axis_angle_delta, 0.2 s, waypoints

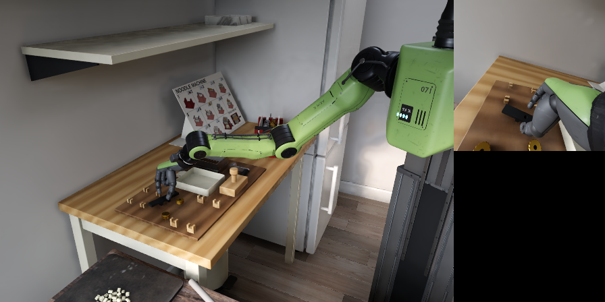R 590 -493 866, 25 7 -97, 27 -96 0, 20, tips 15 23 124, 15 71 125, 7 43 74, -10 40 66. Base. Camera 892 480 1467, -44 -80 -41, -87 48 0

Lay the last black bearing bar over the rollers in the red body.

position: 0.0 0.0 -1.3; rotation: 0.67 -0.72 0.16 0.1; gripper: 2.0; thumb: 0.0 0.0 0.1; index: 0.0 0.0 0.0; ring: 0.0 0.0 0.0
base: 0.0 0.0 0.0
